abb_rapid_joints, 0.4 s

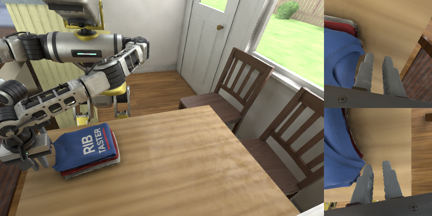R joints 96 52 -102 124 -91 77 -122, 362 -161 866, 3 8 -100, 25 -97 -7, 16. L joints 95 -19 -107 42 110 -83 -107, 474 -130 866, -5 0 -100, 24 -97 -2, 16. Torso joints 342. Base. Camera 833 164 1395, -75 19 -64, 17 98 9
T_ROB_R: MoveAbsJ [96.3,51.6,-101.8,124.2,-90.9,77.3,-121.9], vmax, fine, tool0;
T_ROB_R: g_MoveTo 15.9;
T_ROB_L: MoveAbsJ [94.9,-19.4,-107.2,42.0,109.9,-82.8,-106.8], vmax, fine, tool0;
T_ROB_L: g_MoveTo 15.7;
Set_torso [341.8];
Set_base [0.0,0.0,0.0];

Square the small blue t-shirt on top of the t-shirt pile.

T_ROB_R: MoveAbsJ [99.9,48.6,-99.6,125.2,-87.7,81.8,-118.2], vmax, fine, tool0;
T_ROB_R: g_MoveTo 18.9;
T_ROB_L: MoveAbsJ [98.7,-14.0,-104.7,50.2,110.8,-82.2,-104.4], vmax, fine, tool0;
T_ROB_L: g_MoveTo 20.2;
